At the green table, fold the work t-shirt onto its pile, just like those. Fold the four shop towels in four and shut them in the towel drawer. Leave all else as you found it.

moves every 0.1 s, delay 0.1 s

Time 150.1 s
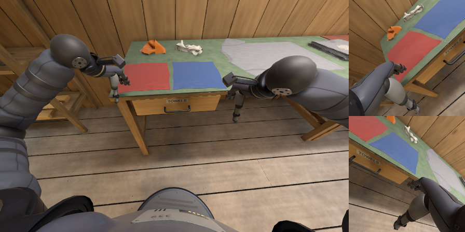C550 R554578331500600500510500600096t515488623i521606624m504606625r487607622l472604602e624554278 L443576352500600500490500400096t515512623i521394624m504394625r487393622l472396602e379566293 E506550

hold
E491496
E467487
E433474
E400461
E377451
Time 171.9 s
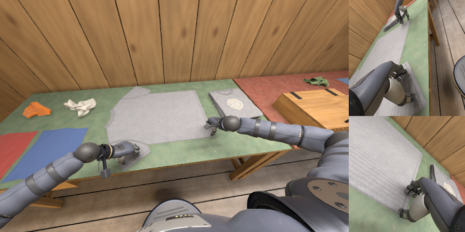C548 R554648357500600500486500599045t515517624i521577625m504578625r488578622l473580609e621572289 L442648312500600500424500436045t515483624i521423625m504423625r488422622l473420609e372592238 E488548

R501507500 L500507500
R500507500 L500508499
R500507500 L500507499
R500505500 L500505499
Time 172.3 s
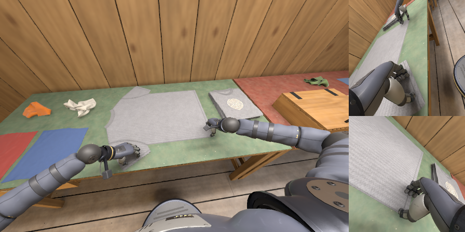C548 R555651358500600500486500599045t515517624i521576625m504577625r488578622l473580609e620574290 L442651312500600500424500436045t515483624i521423625m504423625r488422622l473420609e373593237 E488548

hold
Ri500501500
hold
Rt500503500i500497500m500497500r500496500l500496500 Lt500497500i500504500m500503500r500504500l500504500
R500503500t500504500i500496500m500496500r500495500l500495500 L500504500t500496500i500505500m500504500r500505500l500505500
Rr500495500 L500503500m500504500r500505500
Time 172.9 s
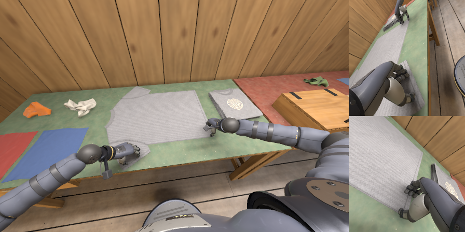C547 R554651358500600501486499599042t515518624i521575625m504575625r488575622l473577609e620574290 L442651313500600500424500436043t515483624i521425625m504425625r488425622l473423609e373593238 E488548

R500502499t500504500i500496500m500496500r500495500l500495500 Lt500496500i500505500m500504500r500505500l500505500
Rt500504500i500496500m500496500r500495500l500495500 L499503499t500496500i500505500m500504500r500505500l500505500
Ri500496500r500495500l500495500 Lt500496500i500505500m500504500r500505500l500505500
Rt500504500i500496500m500496500r500495500l500495500 Lt500496500i500505500m500504500r500505500l500505500
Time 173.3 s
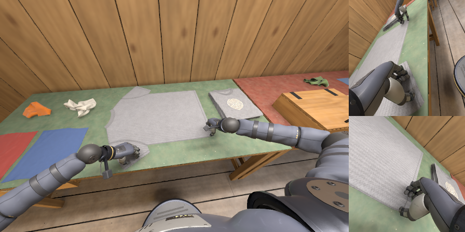C547 R554651358500600501486499599034t515522624i521571625m504571625r488569622l473571609e620574290 L442651313500600500424500436035t515479624i521430625m504430625r488431622l473429609e373593238 E488548

Rt500504500i500496500r500495500l500495500 Lt500496500i500505500m500504500r500505500l500505500
Rt500504500i500496500m500496500r500495500l500495500 Lt500496500i500505500m500504500r500505500l500505500
Rt500504500i500496500m500496500r500494500l500495500 Lt500495500i500505500m500504500r500505500l500505500
Rt500504500i500495500m500496501r500494500l500495500 Lt500495500i500506500m500504500r500505500l500505500
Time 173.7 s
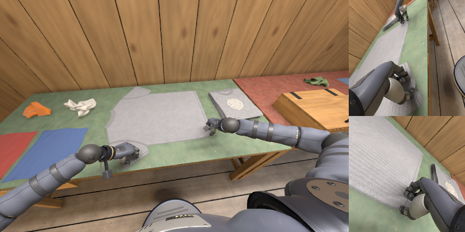C547 R554651358500600501486499599027t515525624i521568625m504568625r488563622l473566609e620574290 L442651313500600500424500436028t515477624i521434626m504433625r488437622l472434609e373593238 E488548

Rt500504500i500495500m500496501r500494500l500495500 Lt500495500i500506500m500505500r500505500l500505500
Rt500504500i500495500m500496500r500494500l500495500 L499503499t500495500i500506500m500505500r500505500l500505500
Rt500504500i500495500m500495500r500494500l500495500 Lt500495500i500507500m500505500r500505500l500505500
Rt499504500i500495500m500495500r500494500l500495500 Lt500495500i500507499m500505500r500505500l500505500
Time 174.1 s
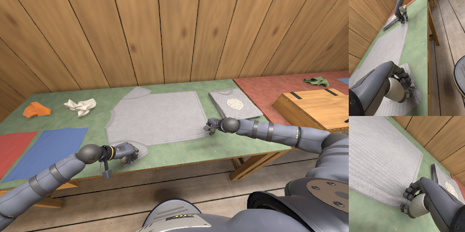C548 R554651358500600501486499599017t516530624i521562625m504562625r488555622l472559609e620574290 L442651313500600500424500436016t515471624i521441626m504439625r488444622l472441609e373593238 E488548

Rt499505500i500495500m500495500r500494500l500495500 Lt500495500i500507499m500505500r500506500l500505500
Rt499505500i500494500m500495500r500494500l500495500 Lt500494500i500507499m500505500r500506500l500505500
Rt500505500i500494500m500495500l500495500 Lt500494500m500505500r500506500l500505500
Rt500506500i500494500m500495500l500495500 Lt500493500i500505500m500505500l500505500
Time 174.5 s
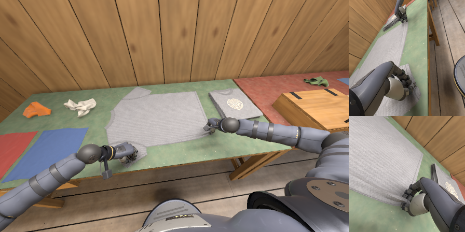C547 R554651358500600501486499599008t515534625i521557626m504558625r487549622l472554609e620574290 L442651313500600500424500436007t515467625i521447626m504443626r488450622l472446609e373593238 E488548

Rt500506500i500493500m500495500 Lt500493500i500505499m500506500
Rt500507500i500493499m500494500 Lt500496499m500506499
Rt500509499i500492498m500494499 Li500505499m500507499
Rt500506499m500494499 Lt501488496m500503498
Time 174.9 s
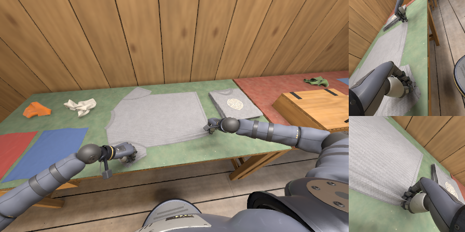C547 R554651358500600501486499599002t515536626i521553626m504553626r488547622l472549609e620574290 L442651313500600500424500436002t515466626i521449626m504448626r488453622l472451609e373593238 E488548

Rt501518494i499490496m500495497 Lt502475492i499511496m501506497
Rt503531487i498484493m501492496 Lt504463484i498516492m501508495
Rt505540480i497478490m501490494 Lt505460481i498519491m501510495
hold
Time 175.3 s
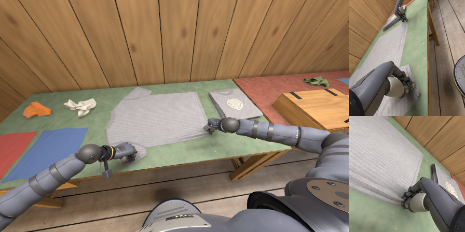C547 R554651358500600500486500599000t515538626i522552626m504553626r488547622l472549609e620574290 L442651313500600500424500436000t515463625i522449626m504448626r488453622l472451609e373593238 E488548

hold
Lt505462481
L500503499m501511494
R501498498 L500498498
R502494495 L500494494
R502492488 L502493487
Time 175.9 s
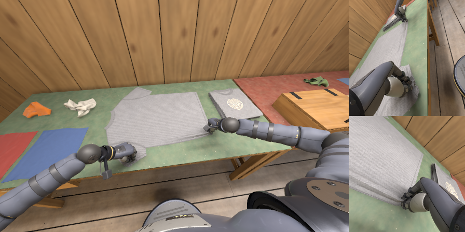C548 R555650357500600500486500599000t515538626i522551626m504553626r488547622l472549609e621573290 L442650312500600500424500436000t514462625i520448626m504448626r488453622l472451609e373593237 E488548

R503493481 L502494480
R504496476 L503496476
R504498475 L503498476
R503500476 L504500476
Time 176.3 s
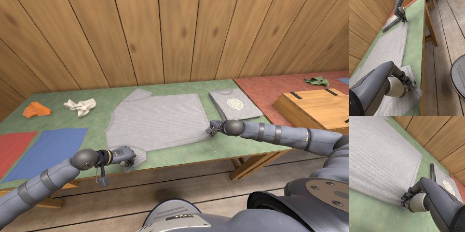C548 R556648350500600500486500599000t515538626i522551626m503553626r488547622l472549609e624570286 L443648305500600500424500436000t514462625i520448626m504448626r488453622l472451609e370590233 E488548

R503500477 L503500476
R504500476 L503500476500501500500
R503500476 L503499477
R502500482 L502500482500500500500
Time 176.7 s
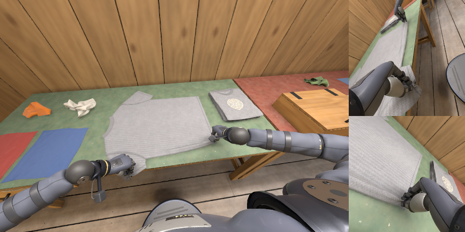C548 R557647340500600500486500599000t515538626i522551626m503553626r488547622l472549609e627567281 L445648295500600500423500436000t514462625i520448626m504448626r488453622l472451609e368587226 E488548

R501501488 L502500488
R501501493e503503492 L501500493
R499501493e503511487 L501500493
R499500492e503515483 L501500492
